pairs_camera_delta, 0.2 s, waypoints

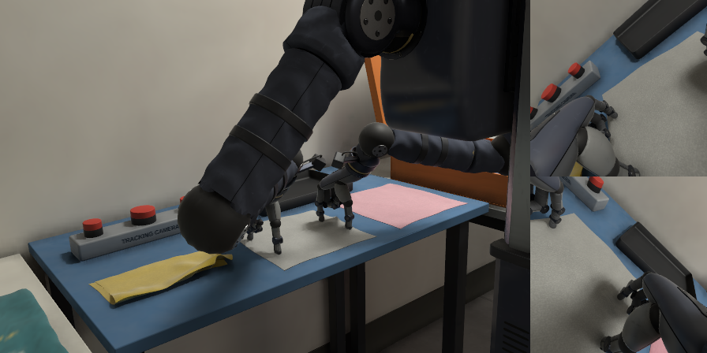R 158 98 1220, 5 96 26, -68 -16 71, 42, tips 14 7 125, 15 85 127, 6 43 73, -10 40 65, -21 39 58. L -4 136 1122, 6 96 26, 59 18 -79, 57, tips 15 3 124, 15 -96 125, 7 -43 74, -10 -40 66, -21 -39 60. Base. Camera 441, -6 -96 -26

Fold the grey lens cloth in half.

R: position x=+1 y=+4 z=+2 rotation rx=+0.1 ry=+0.1 rz=-0.1 grip=-42 thumb thumb_x=+3 thumb_y=+40 thumb_z=-8 index index_x=+4 index_y=-37 index_z=-9 middle middle_x=+0 middle_y=+0 middle_z=-3 ring ring_x=+0 ring_y=+0 ring_z=-3 little little_x=+1 little_y=+0 little_z=-3 | L: position x=+0 y=+2 z=+0 rotation rx=-0.1 ry=+0.0 rz=+0.0 grip=-28 thumb thumb_x=+1 thumb_y=-24 thumb_z=+0 index index_x=+2 index_y=+28 index_z=+0 middle middle_x=+0 middle_y=+0 middle_z=-2 ring ring_x=+0 ring_y=+0 ring_z=-2 little little_x=+0 little_y=+0 little_z=-2
